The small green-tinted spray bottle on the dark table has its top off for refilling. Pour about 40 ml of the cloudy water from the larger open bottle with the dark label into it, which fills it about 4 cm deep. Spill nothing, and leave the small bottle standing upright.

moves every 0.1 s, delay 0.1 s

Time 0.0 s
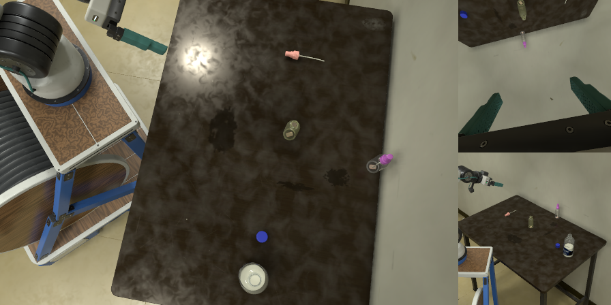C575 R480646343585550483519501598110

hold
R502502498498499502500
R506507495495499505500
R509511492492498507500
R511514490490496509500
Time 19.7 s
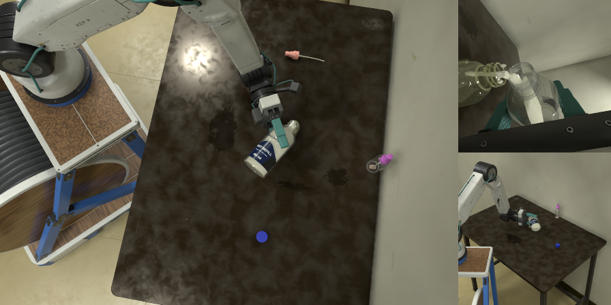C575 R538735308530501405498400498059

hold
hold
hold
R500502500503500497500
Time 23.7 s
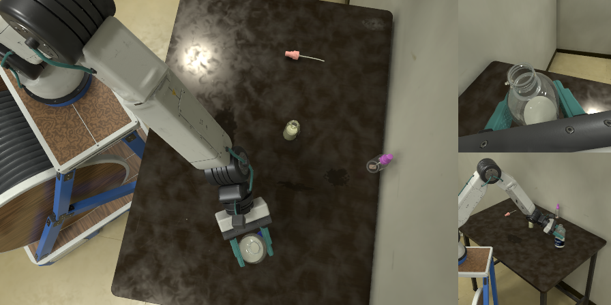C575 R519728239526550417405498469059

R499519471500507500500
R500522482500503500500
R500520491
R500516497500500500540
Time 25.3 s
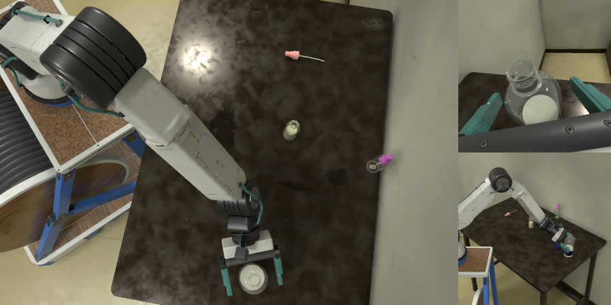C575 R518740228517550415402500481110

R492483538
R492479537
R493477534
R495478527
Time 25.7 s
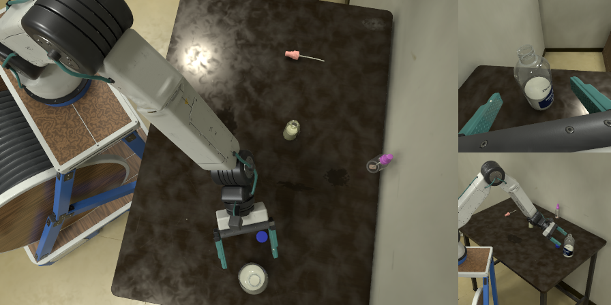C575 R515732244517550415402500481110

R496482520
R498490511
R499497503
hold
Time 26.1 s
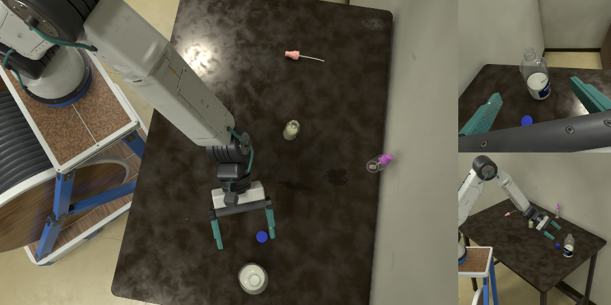C575 R513725252517550415402500481110

hold
hold
hold
hold
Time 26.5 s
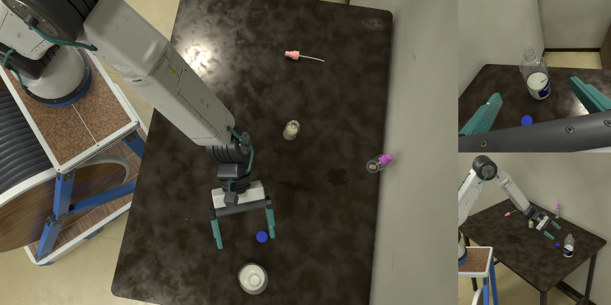C575 R513725252517550415402500481110

hold
hold
hold
hold
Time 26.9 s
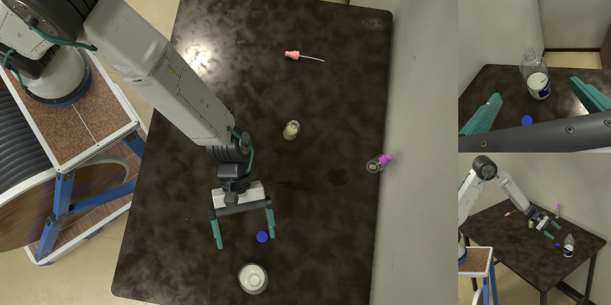C575 R513725252517550415402500481110

hold
hold
hold
hold
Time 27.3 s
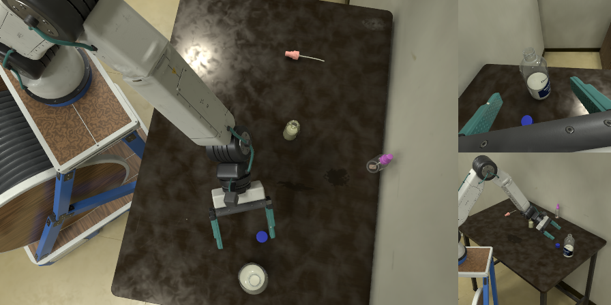C575 R513725252517550415402500481110

hold
hold
hold
hold
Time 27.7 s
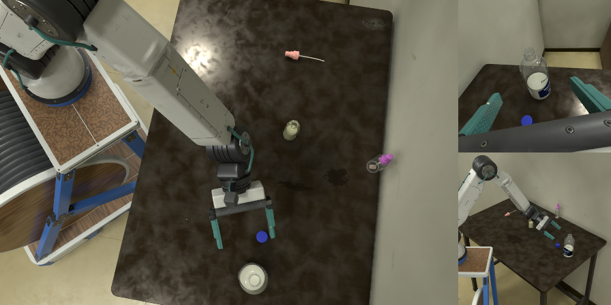C575 R513725252517550415402500481110

done
